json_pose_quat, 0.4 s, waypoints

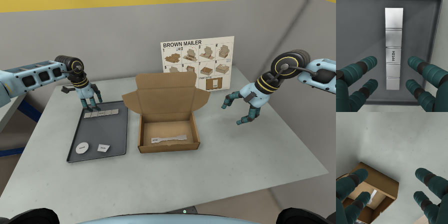R 442 -262 1028, 3 26 -97, -82 -55 -17, 62, tips 19 -39 131, 19 39 131, -19 39 131, -19 -40 131. L 561 364 936, -1 0 -100, 99 17 -1, 40, tips 19 28 131, 19 -27 131, -19 -28 131, -19 28 131. Base. Head 0 52. Camera 129 0 1435, 61 0 -79, 0 -100 0
{"right": {"position": [0.442, -0.262, 1.028], "rotation": [0.122, -0.879, 0.459, 0.049], "gripper": 0.062, "thumb": [0.019, -0.039, 0.131], "index": [0.019, 0.039, 0.131], "middle": [-0.019, 0.039, 0.131], "ring": [-0.019, -0.040, 0.131]}, "left": {"position": [0.561, 0.364, 0.936], "rotation": [0.002, -0.646, -0.764, 0.002], "gripper": 0.040, "thumb": [0.019, 0.028, 0.131], "index": [0.019, -0.027, 0.131], "middle": [-0.019, -0.028, 0.131], "ring": [-0.019, 0.028, 0.131]}, "base": [0.000, 0.000, 0.000], "head": [-0.001, 0.909]}

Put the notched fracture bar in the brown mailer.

{"right": {"rotation": [0.123, -0.879, 0.459, 0.049], "index": [0.019, 0.038, 0.131], "middle": [-0.019, 0.040, 0.131]}, "left": {"position": [0.561, 0.365, 0.866], "rotation": [0.001, -0.643, -0.766, 0.001], "gripper": 0.042, "thumb": [0.019, 0.029, 0.131], "index": [0.019, -0.029, 0.131], "middle": [-0.019, -0.030, 0.131], "ring": [-0.019, 0.030, 0.131]}}
